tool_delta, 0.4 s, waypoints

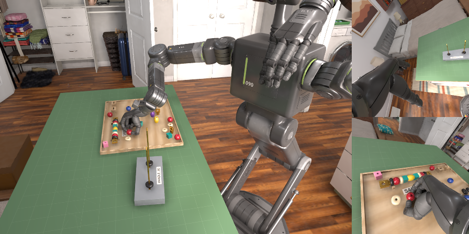R -209 634 930, -17 95 -25, -83 0 56, 12, tips 17 26 107, 17 64 108, 7 43 74, -10 40 66, -21 39 60. L 233 204 540, 0 100 0, 77 0 64, 96, tips 15 12 123, 21 -106 124, 4 -106 125, -13 -107 122, -28 -104 102. Base. Camera 643, 0 51 86, 100 0 0

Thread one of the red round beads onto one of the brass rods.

R504500487500500500488t500504498i500496498m500500497r500500497l501500497 L500500500 B500500500
